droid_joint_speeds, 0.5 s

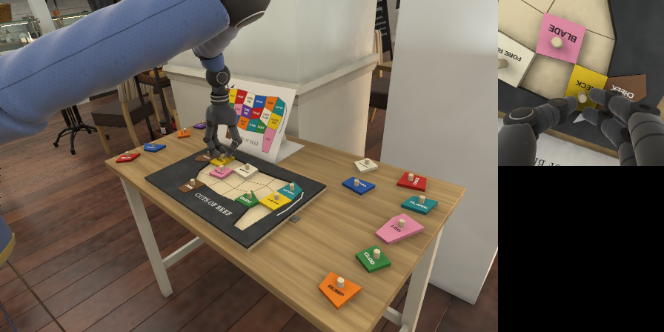R joints -2 109 -12 111 -69 16 52, 516 -692 44, -1 6 -100, 50 87 5, 10, tips 0 -16 176, 15 20 178, -15 13 177. Torso joints 563. Base. Camera -459 -751 529, 87 -2 -49, -8 -99 -10

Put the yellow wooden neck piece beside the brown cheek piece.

[0.02, 0.01, -0.01, 0.00, -0.01, 0.01, 0.00, 0.81, 0.000, -0.012, -0.001, 0.000, -0.002, 0.000, 0.000, 0.009, 0.001, 0.000, 0.000, 0.000, 0.000]
